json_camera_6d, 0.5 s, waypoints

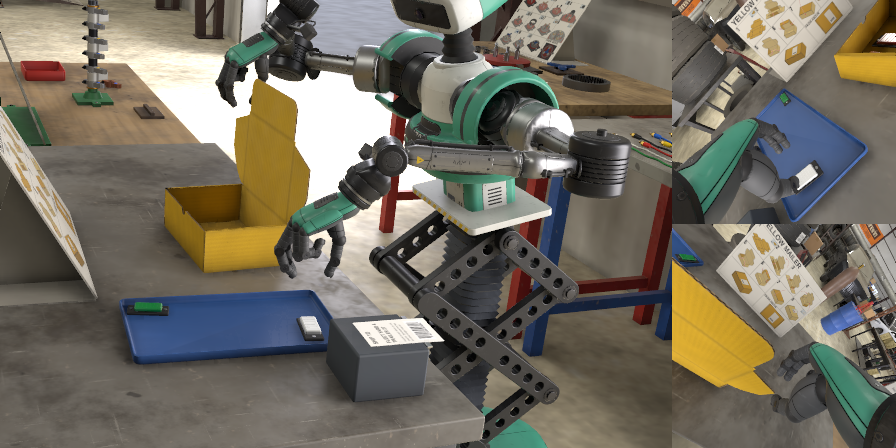R -189 -253 1957, -14 88 45, -90 7 -43, 28, tips 15 26 124, 23 68 125, 6 69 125, -10 40 66, -21 40 59. L -40 70 1524, -8 94 34, 99 5 11, 43, tips 15 -18 124, 23 -76 126, 6 -75 125, -10 -40 66, -21 -39 60. Base. Camera 688, 9 -94 -34
{"right": {"position": [-0.189, -0.253, 1.957], "rotation": [0.410, 0.467, -0.784, -0.901, 0.074, -0.428], "gripper": 0.028, "thumb": [0.015, 0.026, 0.124], "index": [0.023, 0.068, 0.125], "middle": [0.006, 0.069, 0.125], "ring": [-0.010, 0.040, 0.066], "little": [-0.021, 0.040, 0.059]}, "left": {"position": [-0.040, 0.070, 1.524], "rotation": [-0.090, -0.346, 0.934, 0.993, 0.047, 0.113], "gripper": 0.043, "thumb": [0.015, -0.018, 0.124], "index": [0.023, -0.076, 0.126], "middle": [0.006, -0.075, 0.125], "ring": [-0.010, -0.040, 0.066], "little": [-0.021, -0.039, 0.060]}, "base": [0.000, 0.000, 0.000]}

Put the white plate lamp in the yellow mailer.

{"right": {"position": [-0.189, -0.253, 1.956], "rotation": [0.410, 0.467, -0.783, -0.901, 0.074, -0.428], "gripper": 0.028, "thumb": [0.015, 0.026, 0.124], "index": [0.023, 0.068, 0.125], "middle": [0.007, 0.068, 0.125], "ring": [-0.010, 0.041, 0.066], "little": [-0.022, 0.039, 0.059]}, "left": {"position": [-0.026, 0.085, 1.505], "rotation": [-0.209, -0.349, 0.913, 0.975, 0.003, 0.224], "gripper": 0.042, "thumb": [0.015, -0.018, 0.124], "index": [0.023, -0.076, 0.126], "middle": [0.006, -0.075, 0.125], "ring": [-0.010, -0.040, 0.066], "little": [-0.021, -0.039, 0.059]}, "base": [0.000, 0.000, 0.000]}
